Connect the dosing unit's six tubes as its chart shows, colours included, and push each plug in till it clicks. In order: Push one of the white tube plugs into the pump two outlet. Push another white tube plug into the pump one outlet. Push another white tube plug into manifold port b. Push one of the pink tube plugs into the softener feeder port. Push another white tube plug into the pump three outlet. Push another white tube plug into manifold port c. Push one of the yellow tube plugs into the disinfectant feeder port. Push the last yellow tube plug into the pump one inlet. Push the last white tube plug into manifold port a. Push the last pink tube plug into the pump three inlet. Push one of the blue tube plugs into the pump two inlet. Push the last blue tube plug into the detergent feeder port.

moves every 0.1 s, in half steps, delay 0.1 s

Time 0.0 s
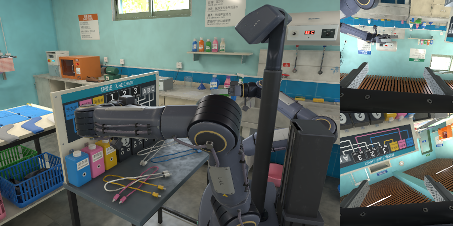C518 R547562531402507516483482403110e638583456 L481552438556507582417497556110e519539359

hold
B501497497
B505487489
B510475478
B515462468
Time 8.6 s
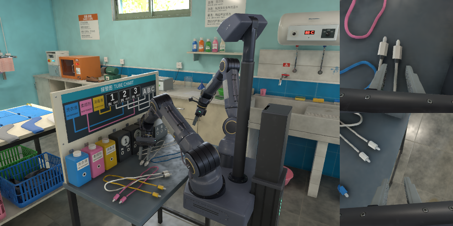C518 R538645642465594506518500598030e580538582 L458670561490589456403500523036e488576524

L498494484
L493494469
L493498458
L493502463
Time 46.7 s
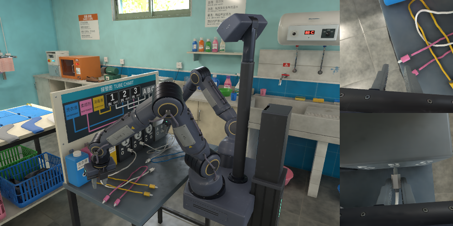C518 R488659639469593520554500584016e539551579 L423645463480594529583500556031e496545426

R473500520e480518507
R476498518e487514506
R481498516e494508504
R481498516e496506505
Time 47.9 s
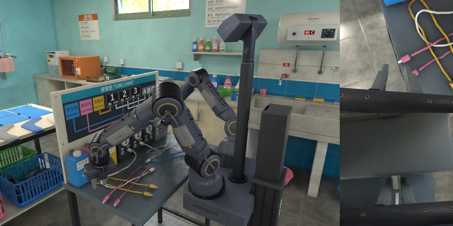C518 R485659640469593520554500584016e537553580 L423645464480594529583500556031e496545426

R503498499500500500511 L504498500500496500500
R503496499 L504498501500488500500
R505488498 L503500508501472503500
R510476495 L502500511501454503500
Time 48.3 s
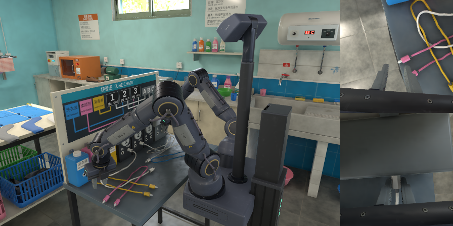C518 R485659640470593520554500584016e537553580 L423645464479594528579500561031e496544427

R519448490 L503498514500440500500
R527434487501498503503 L504500517500432500500
R540442490500494500500 L505500519501430503500
R560458495500490500500 L505500519501428503500e497488542
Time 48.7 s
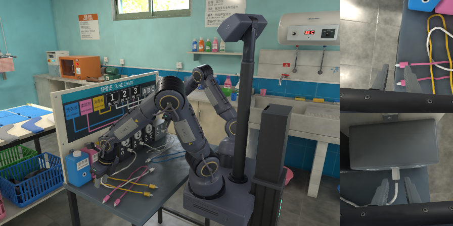C518 R489649638468593520553500585030e543548576 L424646467468593516546500589031e498541432

R589478502500482500500 L506500517502426501500e492488548
R621492508499474497500 L506500517500424500500
R638498511499470497500 L508500518500424500500
R644498511499468497500 L508500518499422502500
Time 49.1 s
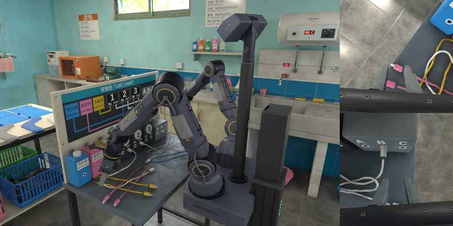C518 R509645639467593515540500592030e558541578 L424646471464593498496500600031e497539441

R632498508498470499500 L509500516501422503500
R615500508498472499500 L511502517501424503500
R581500506501480498500 L511502517500424500500
R546500503501490498500 L510502519500424500500
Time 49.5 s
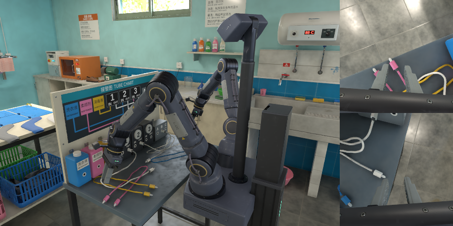C518 R535645641465593507520500598030e577539582 L426647474469593480445500583031e491540448

R520500499501496498500 L511506517500426500500
R507498498 L512510518499428502500
L512520513499442502500
L509532510500458500500
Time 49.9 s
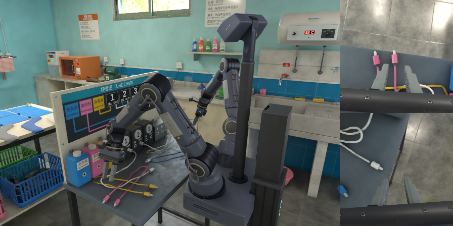C518 R539645642465594507517500598030e580539582 L428648478483593466411500545031e484543458

L505530504500476500500
L504522501
L502510501
hold
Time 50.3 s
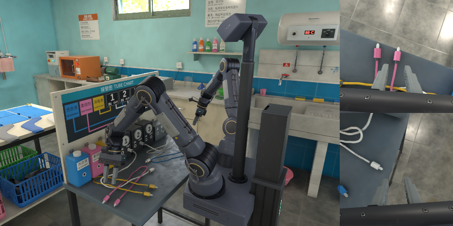C518 R539645642466594507518500598030e580539582 L429654479488592464405500531031e480546463

hold
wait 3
R501498498 L500500496
hold
hold
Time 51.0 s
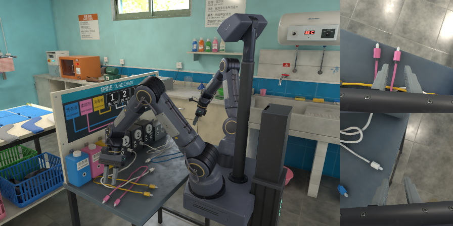C518 R539645642466594507518500598030e580539582 L429654479488592464405500531031e479546463

hold
L510498497500498500500
L519500490
L538504478500496500500
L554512467500494500500
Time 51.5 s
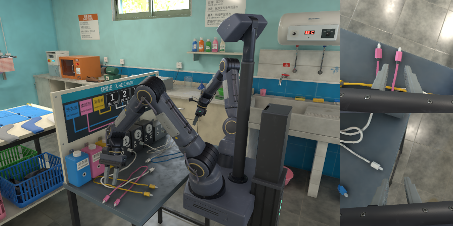C518 R539645642466594507518500598030e580539582 L430654479488592464405500530031e480546463

L549532463500494500500
L534552462498494499500
L514562469e469522509
L503560475
